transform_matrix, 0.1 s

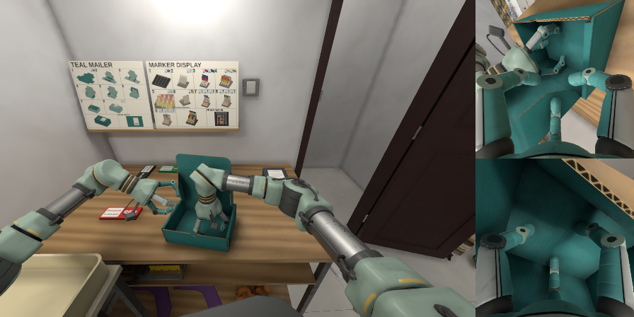R 524 1 18, 0 1 -100, 36 93 1, 72, tips 0 -44 147, 39 22 147, -38 21 147. L 564 111 124, -7 -78 -62, -6 62 -78, 48, tips 0 32 132, 28 -16 133, -28 -14 132. Base. Head -12 30. Camera 110 -18 559, 84 -18 -50, -21 -98 0
right matrix: -0.934 0.356 0.003 0.524 0.356 0.934 0.011 0.001 0.001 0.011 -1.000 0.018; gripper: 0.072; thumb: 0.000 -0.044 0.147; index: 0.039 0.022 0.147; middle: -0.038 0.021 0.147
left matrix: -0.996 -0.062 -0.070 0.564 0.016 0.625 -0.780 0.111 0.092 -0.778 -0.621 0.124; gripper: 0.048; thumb: 0.000 0.032 0.132; index: 0.028 -0.016 0.133; middle: -0.028 -0.014 0.132
base: 0.000 0.000 0.000
head: -0.211 0.528

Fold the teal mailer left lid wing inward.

right matrix: -0.934 0.357 0.000 0.523 0.357 0.934 -0.001 0.000 0.000 -0.001 -1.000 -0.001; gripper: 0.073; thumb: 0.000 -0.043 0.147; index: 0.036 0.024 0.149; middle: -0.039 0.028 0.148
left matrix: -1.000 0.001 -0.017 0.576 0.015 0.571 -0.821 0.074 0.009 -0.821 -0.571 0.129; gripper: 0.046; middle: -0.024 -0.015 0.132
